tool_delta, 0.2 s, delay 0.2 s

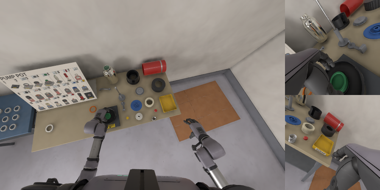R 341 752 8, 0 100 0, -13 0 99, 96, tips 15 -12 123, 26 105 124, 5 106 125, -16 106 122, -40 102 103. L -313 847 120, 1 100 0, -1 0 -100, 65, tips 15 -7 124, 24 -86 125, 5 -87 125, -11 -40 66, -27 -38 59. Base. Camera 924, 0 94 35, 100 0 0

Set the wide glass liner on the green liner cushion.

R500500500 L500500492500500500499t500501500i500500500m500500500r500500500l500500499 B500500500
